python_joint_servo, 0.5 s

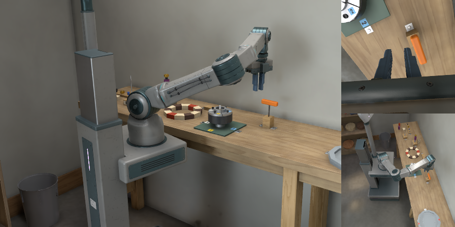R joints 68 67 101 93 115 -99 -53, 536 -167 184, -2 1 -100, 99 -14 -2, 20. Torso joints 434. Base. Camera -892 -1448 720, 57 76 -32, 79 -61 -4
arm.servo_j([1.192, 1.162, 1.754, 1.631, 2.014, -1.722, -0.924])
arm.gripper.move(0.020)
torso.move(0.434)
base.move(0.000, 0.000, 0.000)

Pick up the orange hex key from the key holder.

arm.servo_j([1.121, 1.219, 1.666, 1.499, 1.934, -1.695, -1.345])
